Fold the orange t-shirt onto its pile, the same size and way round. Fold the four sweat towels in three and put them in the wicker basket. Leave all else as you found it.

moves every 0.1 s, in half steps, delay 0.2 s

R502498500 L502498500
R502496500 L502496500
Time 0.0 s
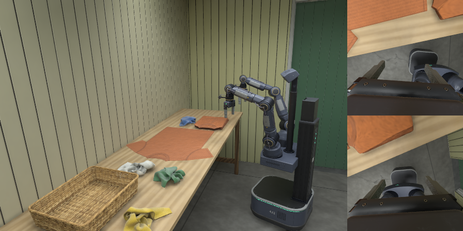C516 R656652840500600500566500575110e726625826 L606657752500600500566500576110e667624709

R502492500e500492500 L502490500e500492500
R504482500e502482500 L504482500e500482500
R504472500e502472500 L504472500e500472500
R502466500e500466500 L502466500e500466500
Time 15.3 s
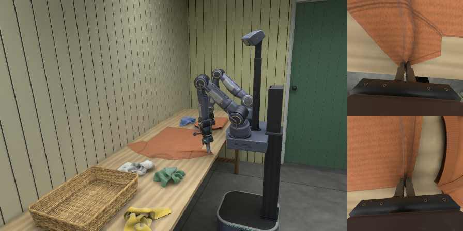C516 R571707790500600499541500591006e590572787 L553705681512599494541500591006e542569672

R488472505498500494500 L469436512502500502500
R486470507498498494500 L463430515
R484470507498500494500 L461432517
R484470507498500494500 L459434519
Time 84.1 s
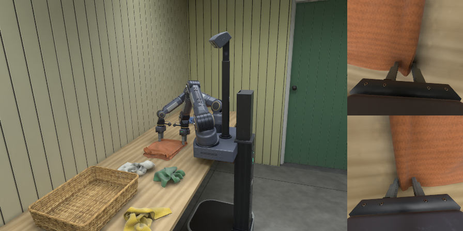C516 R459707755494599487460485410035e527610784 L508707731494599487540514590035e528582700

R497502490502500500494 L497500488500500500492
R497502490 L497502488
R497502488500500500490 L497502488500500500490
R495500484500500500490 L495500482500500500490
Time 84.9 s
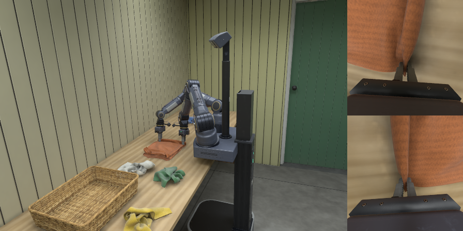C516 R457706751494599487460486410009e525609782 L507706728494599487540514591010e527581699

L502504496500500500500
hold
hold
hold
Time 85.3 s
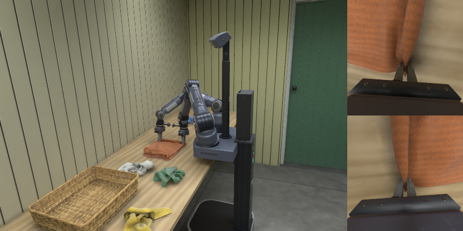C516 R457706751494599487460486410009e524609781 L506706727494599487540514591009e527581699

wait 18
R500500494502500500500 L500498494
R497496492 L499494490500500498500
R495488488502500500500 L497488488
R495482488502500500500 L497482488502500498500
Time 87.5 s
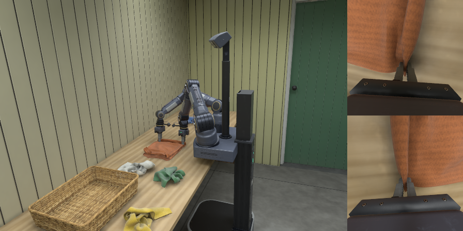C516 R457706751494599488460487409009e524609781 L506706727494599487540514591009e527580699

R495476486504500500500 L497476486
R495472484504500498500 L495474482504502500500
R495468480504500498500 L493468482504502500500
R492464479504500498500 L493464480504500498500
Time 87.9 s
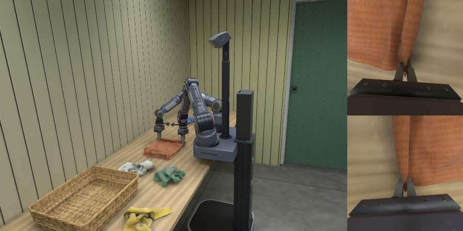C516 R456703749495599490460489409009e523607779 L505702725495599488540512591009e525577696

R492460479504500500500 L494460478504500498500
R492458479504500498500 L492460479506500498500
R492454479506500498500 L492456479506500498500
R492454479506500498500 L492456479504500498500
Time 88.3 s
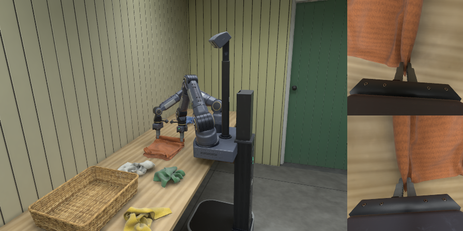C516 R454695745496600492459492409009e522602776 L504695721496600492541509591009e524570690

R492452479506500498500 L492452479504500498500
R494452478504500498500 L492450479506500498500
R493446480506500498500 L494446478506500498500
R492442479 L495444480504500498500
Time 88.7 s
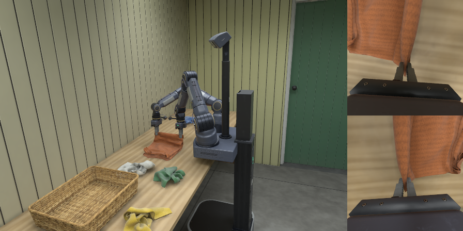C516 R453686741499600496459496409009e520597772 L502685717498600495541505591009e522563681

R494438478504500498500 L495440480504500498500
R497438480504500498500 L495438480504500498500
R494436478504500500500 L497436480
R494436478e501482486 L497436480
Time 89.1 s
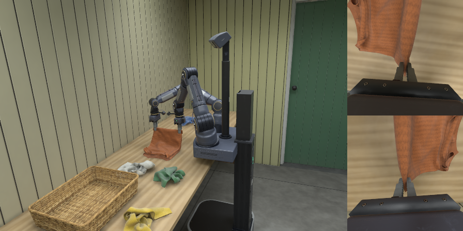C516 R451674737500600499459499409009e520592767 L500674713500600499541501591009e521556670

R497434480 L497434480
R497434482 L495434480
R497434480 L497434480
R497436480 L499436482
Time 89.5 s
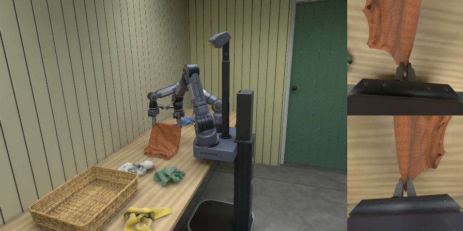C516 R450661733500600500459500409009e520587764 L499660709500600499541501591009e523550658

R499438480 L499438482
R499438480 L497440482
R499444480 L497444482
R499446482 L499446480
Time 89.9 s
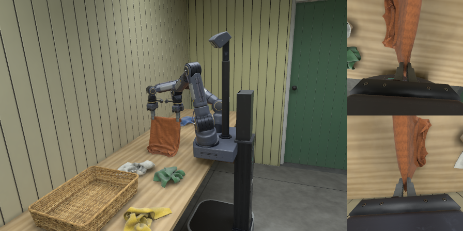C516 R449647729500600500459500409009e521582760 L498647705500600499541501591009e525546647

R499450484500502500500 L498450478500502500500
R501456488500506500500 L496456478500506500500
R506462494500512500500 L494462474500512500500
R508468499500518500500 L492468469500518500500
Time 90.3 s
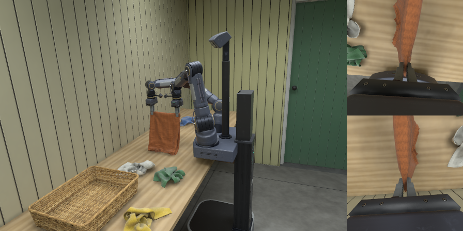C516 R448637725500600500458500409009e521579755 L497637701500600499542501591009e526545638

R512474501500522500500 L490474467500522500500
R512480503500524500500 L489480465500524500500
R516484505500526500500 L487486465500526500500
R519488507500528500500 L485488465500528500500
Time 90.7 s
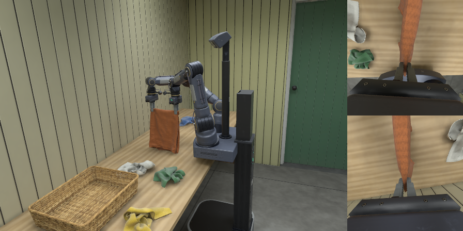C516 R450631725500600500447500415009e522576754 L495630695500600499553500585009e525544630

R521488507500530500500 L485488465500530500500
R523488506500530500500 L483488465500530500500
R527488506500530500500 L483490465500532500500
R531488506500532500500e523486512 L482490467500532500500
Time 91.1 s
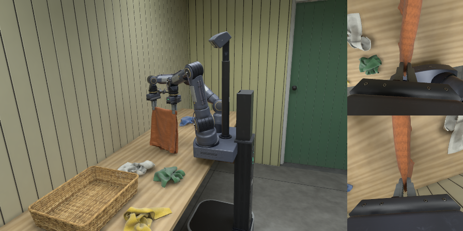C516 R453628727500600500431500428009e526573755 L492628688500600500569500572009e525545622

R532490504500534500500 L482490467500534500500
R534492503500536500500 L480490469500536500500
R536490503500536500500 L478492470500536500500
R538490501500536500500 L476492472500536502500
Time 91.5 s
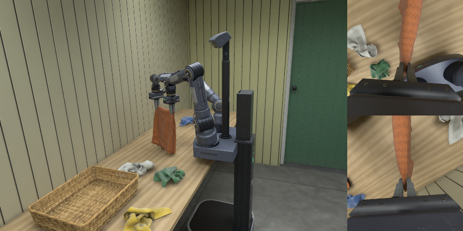C516 R459627728500600500416500446009e531570757 L487626681501600500584500554009e525546617

R540492499500536500500 L474492474500536502500
R542494497500538500500 L474492476500538500500
R542494495500538500500 L472494478500540500500
R543494491500540498500 L470494478500540500500
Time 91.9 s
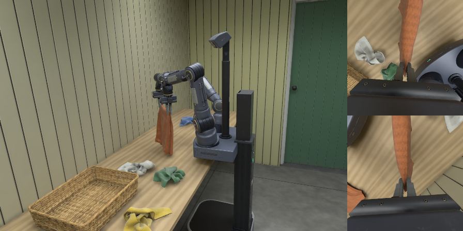C516 R466625728500600500405500469009e538565758 L482625676500600500595500531008e525546613

R543494489500538500500 L470494480500538500500
R545494485500540500500 L471496482500540500500
R545496483500540500500 L471496486500542502500
R543498479500540500500 L469498488500540502500
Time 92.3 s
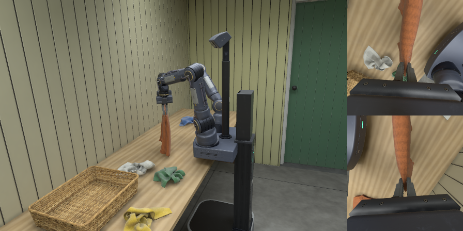C516 R475624726500600500400500497008e545560757 L475624671501600500600499503008e524547613

R542498475500540500500 L467498490500540500500
R542498473500540500500 L467498492500540500500
R540498471500540500500 L469498494500540500500
R540498467500540500500 L469500494500542500500
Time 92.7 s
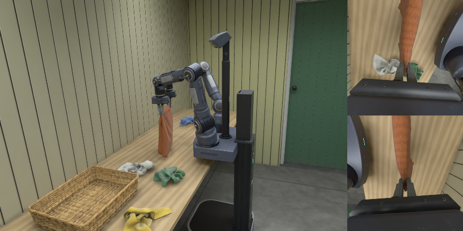C516 R483624721500600501403500525008e553556755 L468624669501600500597499475008e522547615

R537498463500540500500 L472500496500540502500
R535500461500538500500 L474500498500540502500
R535500457500538500500 L474498498500540500500e490500521
R533500455498538500500 L476500500500538500500
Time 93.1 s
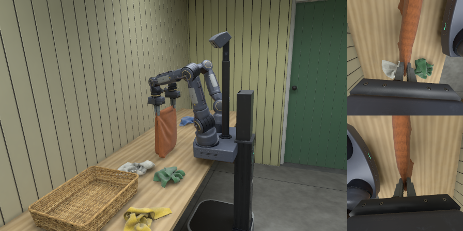C516 R491624714500600501415499552008e558553752 L461624668500600500585500448008e519547618

R529500454498538500500 L478500502500538502500
R529500452500538500500 L480500503500538502500
R524502450500538500500 L480500503500538500500
R522502450500536500500 L482502503500536500500
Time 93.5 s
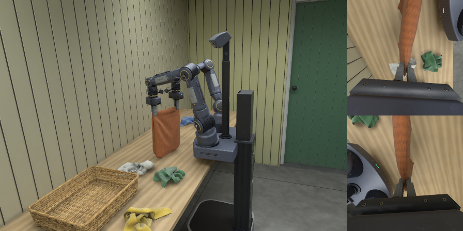C516 R497625705500600500432500573008e560551749 L456624669500600500568500427008e517547622

R520502448500536500500 L484502503500534500500
R518502449500534500500 L488502503500532500500
R518502447498532500500 L490502501500532500500
R514504447498530500500 L492504501500532500500
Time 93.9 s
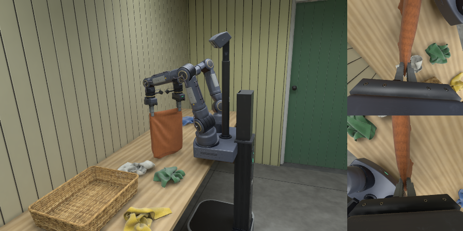C516 R501625695500600501453499588008e559550745 L452625669500600500548500412008e514548624

R512504447500530500500 L494504500500530500500
R510504449500530500500 L494504498500528500500
R509504453500526500500 L496502498500526502500
R507504455500522500500 L498502498500524502500
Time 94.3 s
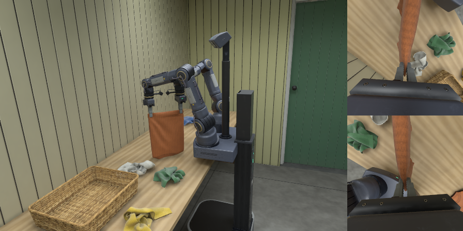C516 R503626683500600501473499596008e556549739 L450626669501600499527499404008e512548625

R505504460500518500500 L500504496500520500500
R503504466498516500500 L500504496500516500500
R504504472498514500500 L502504496500514500500
R504502476500512502500 L502502496500512500500
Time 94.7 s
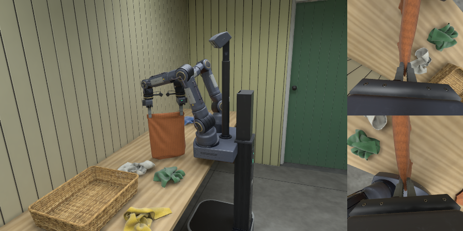C516 R504628674501600501488499599008e552550734 L449627669500600500511500401008e511549625

R504502478500510502500 L502502496500510500500
R503502482500508500500 L502500498500508500500
R501502488 L504500498500506500500
R501500492500504500500 L502500498500504500500
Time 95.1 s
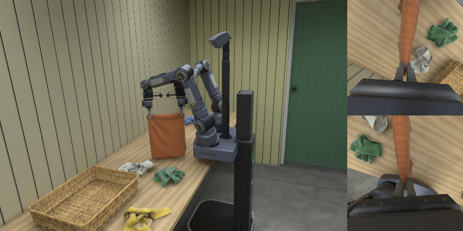C516 R504628669500600501497499600008e550550730 L449628668500600500503500400008e511549624

hold
hold
hold
hold
